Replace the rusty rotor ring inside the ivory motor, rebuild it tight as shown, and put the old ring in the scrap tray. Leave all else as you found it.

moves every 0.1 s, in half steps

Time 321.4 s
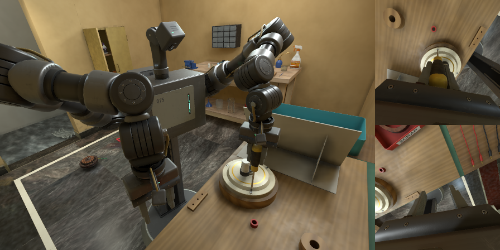C528 R479597326501600499418500443056e419512337 L553601372500600500410500544029e578513427

L494500501500368500500
L494500499500368500500
L492500498500368500500e506516491
L495498497500368500500e500506492
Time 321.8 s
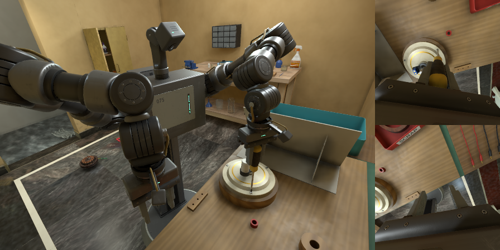C528 R479597326501600499418500443056e419512337 L552601372500600500410500457029e579516426

L495500495500368500500e491494496
L495500495500368500500
L497500493500368498500e491496496
L499498494500368500500
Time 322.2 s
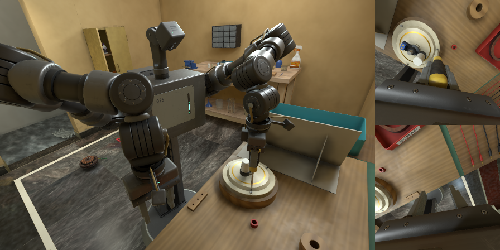C528 R479597326501600499418500443056e419512337 L551601371500600500477500403029e579517425

L502498492500368500500e492496498
L503500495500368500500e498502498
L505498495500368500500e494494501
L505500497500368500500e500502498
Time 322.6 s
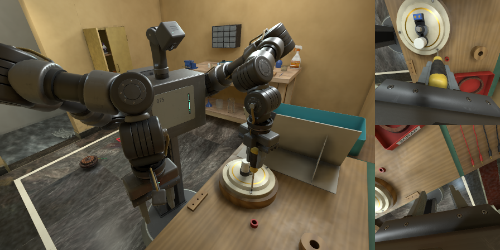C528 R479597326501600499418500443056e419512337 L551601369500600500561500421029e578516424

L507500497500366500500e498498502
L504502499500376500500e502502500
L504508501500418500500
L502518502500468500500
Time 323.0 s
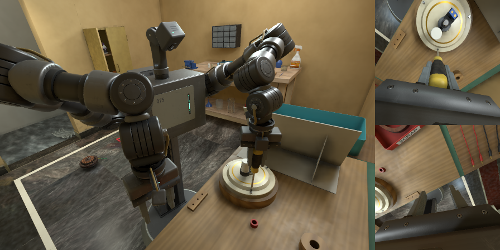C528 R479597326501600499418500443056e419512337 L552602369500600500599500488029e578517424

L500516502500518500500
L498508502500544500500
L498508500500538500500
hold
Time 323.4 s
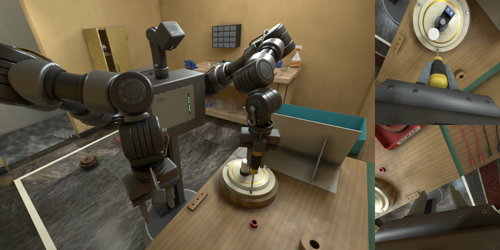C528 R479597326501600499418500443056e419512337 L552603369500600499596500471029e578517424

L500508500502506500500
hold
hold
hold
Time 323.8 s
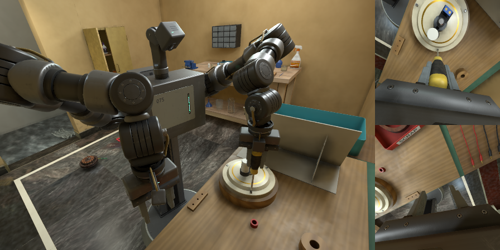C528 R479597326501600499418500443056e419512337 L552603369500600500595500469029e578517424

L500508502500548500500
L498508502500596500500e487482503
L495508503502624500500e480476506
L495508503500626500500e480476506
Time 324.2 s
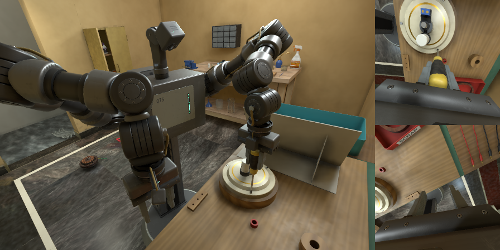C528 R479597326501600499418500443056e419512337 L551603370500600500561500420029e576514425

L497508505500628500500
L499508506500628500500
L499508506500630500500
L501508506500630500500e480478506
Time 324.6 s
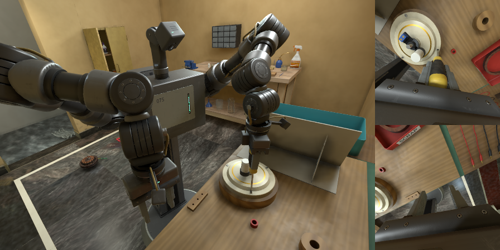C528 R479597326501600499418500443056e419512337 L551603371500600500479500402029e573510427

L503508505500628500500e478476507
L503508505500628500500e488486506
L505508505500628500500e497496503
L505508503500628500500e506502501
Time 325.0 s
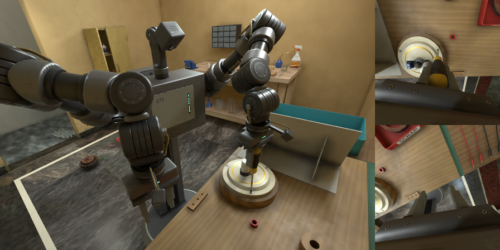C528 R479597326501600499418500443056e419512337 L551603372500600500413500451029e570506428

L508508502500628500500e506502501
L508508500500630500500e510506500
L508508500500628502500e508504502
L507508497500628502500e508508500
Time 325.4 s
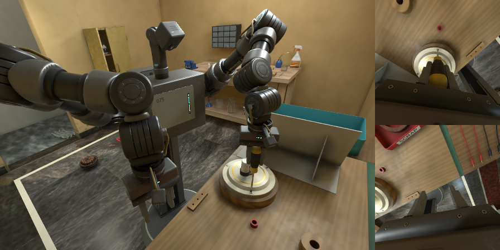C528 R479597326501600499418500443056e419512337 L553603372500600500406500534029e571506428

L507508495500628500500e502504498
L505508495500630500500e505508497
L503508495500630502500e505506495
L503508495500628502500e505506495
